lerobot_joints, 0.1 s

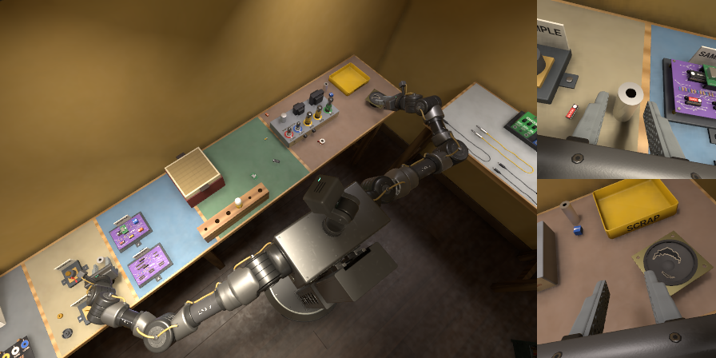R joints 112 102 -103 88 -49 3 -98, 457 -747 143, 76 -8 -65, -10 -99 0, 41. L joints 1 77 6 60 -43 13 -119, 509 798 57, 80 4 -60, 4 -100 0, 42. Torso joints 737. Base. Camera -26 308 1279, 35 -24 -91, -56 -83 1
{"right_j1.pos": 111.8, "right_j2.pos": 102.3, "right_j3.pos": -102.9, "right_j4.pos": 88.2, "right_j5.pos": -49.1, "right_j6.pos": 2.5, "right_j7.pos": -98.3, "right_grip.pos": 38, "left_j1.pos": 1.0, "left_j2.pos": 77.3, "left_j3.pos": 5.7, "left_j4.pos": 60.0, "left_j5.pos": -42.8, "left_j6.pos": 12.7, "left_j7.pos": -119.0, "left_grip.pos": 38, "t1.pos": 737.4, "forward.pos": 0.0, "left.pos": 0.0, "turn_left.pos": 0.0}

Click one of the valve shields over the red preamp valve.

{"right_j1.pos": 111.8, "right_j2.pos": 102.3, "right_j3.pos": -102.9, "right_j4.pos": 88.2, "right_j5.pos": -49.1, "right_j6.pos": 2.6, "right_j7.pos": -98.3, "right_grip.pos": 38, "left_j1.pos": 10.5, "left_j2.pos": 75.9, "left_j3.pos": -3.2, "left_j4.pos": 56.5, "left_j5.pos": -42.6, "left_j6.pos": 12.7, "left_j7.pos": -121.0, "left_grip.pos": 38, "t1.pos": 737.5, "forward.pos": 0.0, "left.pos": 0.0, "turn_left.pos": 0.0}
